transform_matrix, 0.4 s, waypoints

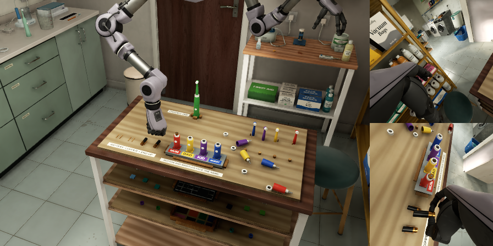R 134 -474 113, -50 -6 -87, 87 -5 -50, 1, tips 15 34 108, 22 56 109, 5 45 62, -12 43 56, -28 40 50. L 520 279 461, 0 0 -100, -100 0 0, 96, tips 15 12 123, 26 -105 124, 5 -106 125, -16 -106 122, -40 -102 103. Base. Camera 975 -1224 953, -54 61 -58, 75 66 0
right matrix: 0.016 0.867 -0.498 0.134 0.997 -0.050 -0.055 -0.474 -0.073 -0.496 -0.865 0.113; gripper: 0.001; thumb: 0.015 0.034 0.108; index: 0.022 0.056 0.109; middle: 0.005 0.045 0.062; ring: -0.012 0.043 0.056; little: -0.028 0.040 0.050
left matrix: 0.000 -1.000 0.000 0.520 -1.000 0.000 0.000 0.279 0.000 0.000 -1.000 0.461; gripper: 0.096; thumb: 0.015 0.012 0.123; index: 0.026 -0.105 0.124; middle: 0.005 -0.106 0.125; ring: -0.016 -0.106 0.122; little: -0.040 -0.102 0.103
base: 0.000 0.000 0.000

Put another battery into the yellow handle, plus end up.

right matrix: 0.047 0.891 -0.451 0.175 0.926 -0.208 -0.315 -0.462 -0.375 -0.403 -0.835 0.138; gripper: 0.000; thumb: 0.019 0.050 0.100; index: 0.021 0.043 0.100; middle: 0.005 0.045 0.063; little: -0.027 0.039 0.051
left matrix: 0.000 -1.000 0.000 0.520 -1.000 0.000 0.000 0.278 0.000 0.000 -1.000 0.461
